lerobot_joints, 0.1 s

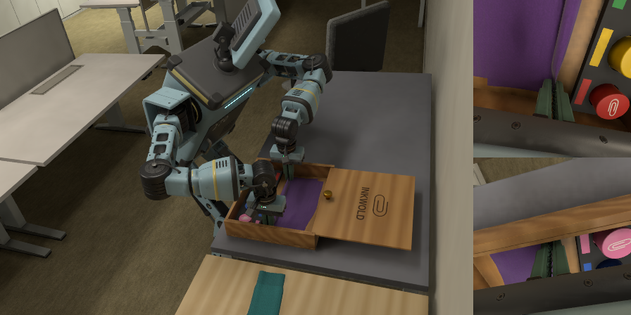R joints 123 60 -92 100 89 -87 -66, 528 -347 30, 0 0 -100, -96 -29 0, 4. L joints 134 -4 -104 87 -80 76 15, 450 -96 29, 1 0 -100, -96 -28 -1, 4. Torso joints 289. Base. Camera 1150 -1135 1017, -55 61 -57, 79 59 -13
{"right_j1.pos": 122.7, "right_j2.pos": 59.7, "right_j3.pos": -92.0, "right_j4.pos": 100.3, "right_j5.pos": 88.9, "right_j6.pos": -86.8, "right_j7.pos": -66.2, "right_grip.pos": 4, "left_j1.pos": 133.6, "left_j2.pos": -3.8, "left_j3.pos": -104.5, "left_j4.pos": 87.1, "left_j5.pos": -80.5, "left_j6.pos": 75.9, "left_j7.pos": 15.0, "left_grip.pos": 4, "t1.pos": 288.5, "forward.pos": 0.0, "left.pos": 0.0, "turn_left.pos": 0.0}

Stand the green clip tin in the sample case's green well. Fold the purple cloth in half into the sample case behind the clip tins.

{"right_j1.pos": 122.7, "right_j2.pos": 59.8, "right_j3.pos": -92.0, "right_j4.pos": 100.3, "right_j5.pos": 88.9, "right_j6.pos": -86.9, "right_j7.pos": -66.3, "right_grip.pos": 5, "left_j1.pos": 133.4, "left_j2.pos": -3.8, "left_j3.pos": -104.6, "left_j4.pos": 87.2, "left_j5.pos": -80.5, "left_j6.pos": 75.9, "left_j7.pos": 15.0, "left_grip.pos": 5, "t1.pos": 288.5, "forward.pos": -0.1, "left.pos": 0.1, "turn_left.pos": 0.0}
